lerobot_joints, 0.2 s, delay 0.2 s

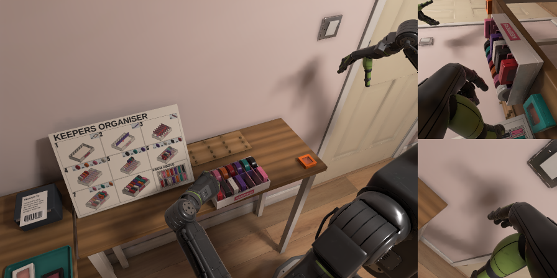R joints 72 65 -33 114 -107 102 -144, 450 -332 1078, 0 0 -100, 100 0 0, 96, tips 15 -12 123, 21 106 124, 4 106 125, -13 107 122, -28 104 102. L joints -1 48 15 104 103 -68 -115, 466 332 875, 78 -19 -60, 15 98 -12, 41, tips 15 -8 125, 15 -85 125, 6 -44 74, -10 -40 66, -21 -40 59. Torso joints 355. Base. Camera -24 613 1621, 61 -39 -69, -54 -84 -1
{"right_j1.pos": 71.6, "right_j2.pos": 64.6, "right_j3.pos": -32.8, "right_j4.pos": 113.7, "right_j5.pos": -107.4, "right_j6.pos": 102.1, "right_j7.pos": -143.9, "right_grip.pos": 100, "right_thumb_x.pos": 14.9, "right_thumb_y.pos": -11.9, "right_thumb_z.pos": 123.1, "right_index_x.pos": 21.1, "right_index_y.pos": 105.6, "right_index_z.pos": 124.2, "right_middle_x.pos": 3.9, "right_middle_y.pos": 106.2, "right_middle_z.pos": 125.3, "right_ring_x.pos": -12.6, "right_ring_y.pos": 106.7, "right_ring_z.pos": 121.6, "right_little_x.pos": -28.2, "right_little_y.pos": 104.3, "right_little_z.pos": 102.2, "left_j1.pos": -0.6, "left_j2.pos": 48.5, "left_j3.pos": 14.9, "left_j4.pos": 103.6, "left_j5.pos": 103.2, "left_j6.pos": -67.8, "left_j7.pos": -115.4, "left_grip.pos": 43, "left_thumb_x.pos": 15.3, "left_thumb_y.pos": -8.2, "left_thumb_z.pos": 124.7, "left_index_x.pos": 15.0, "left_index_y.pos": -84.7, "left_index_z.pos": 125.5, "left_middle_x.pos": 6.5, "left_middle_y.pos": -43.7, "left_middle_z.pos": 74.0, "left_ring_x.pos": -9.8, "left_ring_y.pos": -40.1, "left_ring_z.pos": 65.9, "left_little_x.pos": -21.1, "left_little_y.pos": -39.6, "left_little_z.pos": 59.2, "t1.pos": 354.6, "forward.pos": 0.0, "left.pos": 0.0, "turn_left.pos": 0.0}

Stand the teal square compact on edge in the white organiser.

{"right_j1.pos": 71.6, "right_j2.pos": 64.6, "right_j3.pos": -32.8, "right_j4.pos": 113.7, "right_j5.pos": -107.4, "right_j6.pos": 102.1, "right_j7.pos": -143.9, "right_grip.pos": 100, "right_thumb_x.pos": 14.9, "right_thumb_y.pos": -11.9, "right_thumb_z.pos": 123.1, "right_index_x.pos": 21.1, "right_index_y.pos": 105.6, "right_index_z.pos": 124.2, "right_middle_x.pos": 3.9, "right_middle_y.pos": 106.2, "right_middle_z.pos": 125.3, "right_ring_x.pos": -12.6, "right_ring_y.pos": 106.7, "right_ring_z.pos": 121.6, "right_little_x.pos": -28.2, "right_little_y.pos": 104.3, "right_little_z.pos": 102.2, "left_j1.pos": -0.3, "left_j2.pos": 46.3, "left_j3.pos": 15.3, "left_j4.pos": 96.6, "left_j5.pos": 104.4, "left_j6.pos": -71.8, "left_j7.pos": -133.9, "left_grip.pos": 43, "left_thumb_x.pos": 15.2, "left_thumb_y.pos": -8.0, "left_thumb_z.pos": 124.7, "left_index_x.pos": 15.1, "left_index_y.pos": -84.2, "left_index_z.pos": 125.5, "left_middle_x.pos": 5.7, "left_middle_y.pos": -43.2, "left_middle_z.pos": 73.8, "left_ring_x.pos": -9.9, "left_ring_y.pos": -40.1, "left_ring_z.pos": 65.9, "left_little_x.pos": -20.8, "left_little_y.pos": -39.6, "left_little_z.pos": 59.4, "t1.pos": 354.5, "forward.pos": 0.0, "left.pos": -0.1, "turn_left.pos": 0.0}
